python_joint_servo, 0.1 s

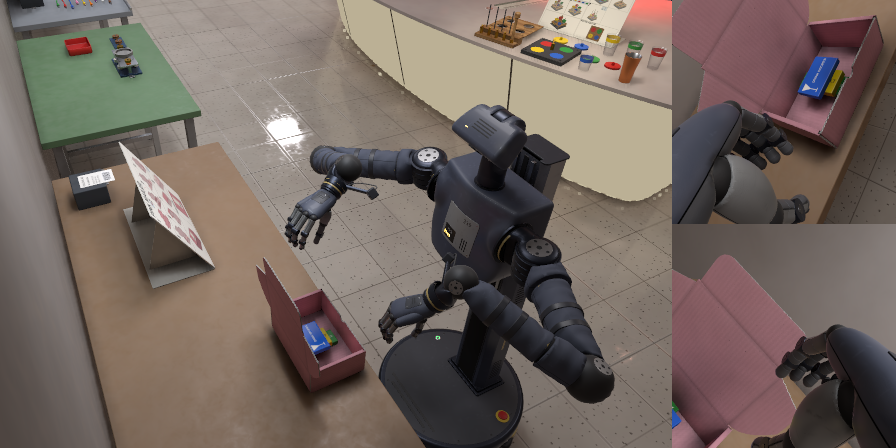R joints 77 47 -51 128 52 -78 46, 526 -110 1075, 41 15 -90, 81 39 43, 60, tips 15 4 125, 21 76 125, 4 82 125, -12 83 122, -27 85 109. L joints 85 69 -63 133 85 -75 30, 421 193 994, 0 1 -100, -82 57 0, 40, tips 15 -20 124, 21 -75 126, 4 -75 126, -12 -75 122, -27 -77 109. Torso joints 597. Base. Camera 987 879 2045, -37 -67 -64, -89 46 3
right.servo_j([1.338, 0.825, -0.891, 2.230, 0.901, -1.358, 0.805])
right.gripper.move(0.060)
right.move_thumb(0.015, 0.004, 0.125)
right.move_index(0.021, 0.076, 0.125)
right.move_middle(0.004, 0.082, 0.125)
right.move_ring(-0.012, 0.083, 0.122)
right.move_little(-0.027, 0.085, 0.109)
left.servo_j([1.481, 1.198, -1.104, 2.324, 1.484, -1.316, 0.532])
left.gripper.move(0.040)
left.move_thumb(0.015, -0.020, 0.124)
left.move_index(0.021, -0.075, 0.126)
left.move_middle(0.004, -0.075, 0.126)
left.move_ring(-0.012, -0.075, 0.122)
left.move_little(-0.027, -0.077, 0.109)
torso.move(0.597)
base.move(0.000, 0.000, 0.000)

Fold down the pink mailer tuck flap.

right.servo_j([1.340, 0.721, -0.922, 2.188, 0.685, -1.341, 0.882])
right.gripper.move(0.044)
right.move_thumb(0.015, 0.015, 0.125)
right.move_index(0.021, 0.071, 0.125)
right.move_middle(0.004, 0.071, 0.125)
right.move_ring(-0.012, 0.071, 0.122)
right.move_little(-0.027, 0.073, 0.109)
left.servo_j([1.480, 1.199, -1.104, 2.323, 1.485, -1.314, 0.532])
left.move_thumb(0.015, -0.019, 0.124)
left.move_index(0.021, -0.074, 0.126)
